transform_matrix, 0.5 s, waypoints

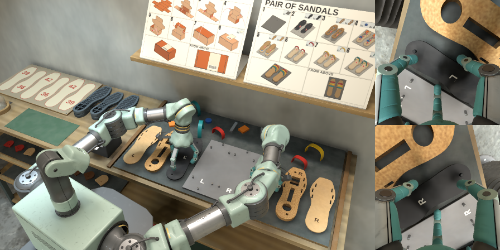R 577 -377 45, -20 -3 -98, -61 79 10, 87, tips 0 -52 146, 45 26 147, -45 26 147. L 524 -28 47, -20 -3 -98, 36 93 -10, 87, tips 0 52 147, 45 -26 147, -45 -26 147. Base. Camera -251 -614 1076, 62 43 -65, 56 -83 -2
right matrix: -0.767 -0.610 -0.197 0.577 -0.618 0.786 -0.026 -0.377 0.170 0.102 -0.980 0.045; gripper: 0.087; thumb: 0.000 -0.052 0.146; index: 0.045 0.026 0.147; middle: -0.045 0.026 0.147
left matrix: -0.912 0.359 -0.196 0.524 0.371 0.928 -0.025 -0.028 0.173 -0.096 -0.980 0.047; gripper: 0.087; thumb: 0.000 0.052 0.147; index: 0.045 -0.026 0.147; middle: -0.045 -0.026 0.147
base: 0.000 0.000 0.000

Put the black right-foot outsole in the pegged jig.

right matrix: -0.768 -0.610 -0.197 0.578 -0.618 0.786 -0.026 -0.378 0.171 0.102 -0.980 0.034; gripper: 0.088; thumb: 0.000 -0.053 0.147
left matrix: -0.914 0.360 -0.189 0.529 0.372 0.928 -0.030 -0.030 0.165 -0.098 -0.981 0.034; gripper: 0.088; thumb: 0.000 0.053 0.147
